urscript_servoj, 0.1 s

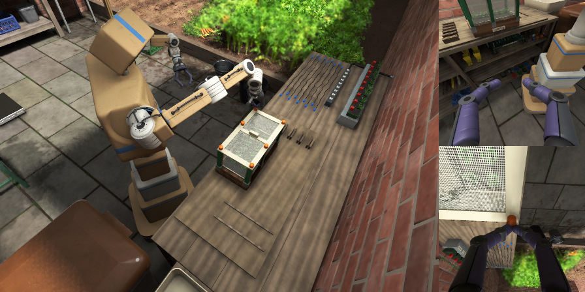R joints 108 -7 -134 32 -52 41 26, 616 -123 254, 31 17 -94, -50 87 -1, 0, tips 0 -7 146, 0 8 147. L joints 63 60 -72 60 -81 51 86, 369 342 144, 1 -86 -51, -100 -1 0, 38, tips 0 28 146, 0 -27 146. Torso joints 557. Base. Camera 11 -858 1073, 29 54 -79, 90 -42 4
servoj([1.8884, -0.1142, -2.3349, 0.5643, -0.9159, 0.7175, 0.4491]) # right
rq_move(255) # right
set_thumb([0.000, -0.007, 0.146]) # right
set_index([0.000, 0.008, 0.147]) # right
servoj([1.1072, 1.0526, -1.2598, 1.0532, -1.4174, 0.8845, 1.5039]) # left
rq_move(178) # left
set_thumb([0.000, 0.028, 0.146]) # left
set_index([0.000, -0.027, 0.146]) # left
set_torso([0.557])
set_base([0.000, 0.000, 0.0000])

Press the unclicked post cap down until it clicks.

servoj([1.8613, -0.1178, -2.3438, 0.5529, -0.9021, 0.7155, 0.4516]) # right
set_thumb([0.000, -0.001, 0.143]) # right
set_index([0.000, -0.001, 0.143]) # right
servoj([1.1140, 1.0466, -1.2666, 1.0449, -1.4200, 0.8863, 1.5020]) # left
rq_move(177) # left
set_index([0.000, -0.028, 0.147]) # left
